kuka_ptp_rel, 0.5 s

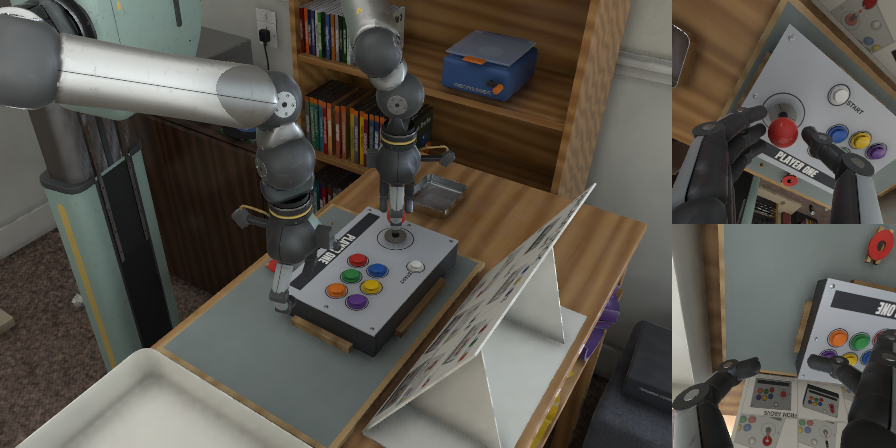R joints 115 42 -126 101 -66 15 53, 543 -267 152, 0 3 -100, -7 100 3, 48, tips 0 -34 130, 23 101 130, 0 32 131, -23 103 129. L joints 109 -1 -129 75 -56 28 -83, 598 8 126, 1 0 -100, 34 -94 0, 41, tips 0 30 145, 23 -28 147, 0 -29 147, -23 -27 146. Torso joints 789. Base. Camera 911 -903 819, -34 72 -60, 91 41 -2

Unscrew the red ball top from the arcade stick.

R: PTP_REL {A1 -0.13, A2 0.03, A3 -0.05, A4 0.01, A5 0.12, A6 -0.13, A7 -0.01}
R: GRIP(48.5)
L: PTP_REL {A1 2.58, A2 -1.51, A3 -4.81, A4 1.92, A5 6.02, A6 2.32, A7 -55.97}
L: GRIP(29.0)
L: SET_thumb({thumb_x 0.0, thumb_y -5.3, thumb_z 0.1})
L: SET_index({index_x 0.0, index_y 5.1, index_z 0.0})
L: SET_middle({middle_x 0.0, middle_y 5.8, middle_z 0.0})
L: SET_ring({ring_x 0.0, ring_y 3.6, ring_z -0.2})
SET_torso({t1 1.3})
